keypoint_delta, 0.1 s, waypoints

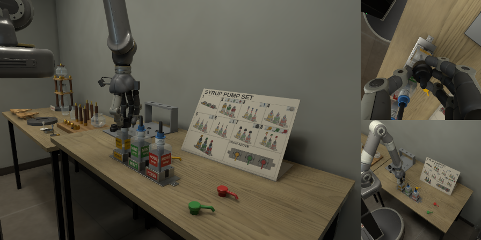R -207 222 898, 0 100 1, 32 -1 95, 38, tips 0 -29 176, 30 17 176, 0 33 178, -30 17 175. Base. Camera 381, 1 23 97, 100 -3 0

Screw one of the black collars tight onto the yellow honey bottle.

R497500506478500534522502456t500515495i500499500m500478494r500500500 B500500500
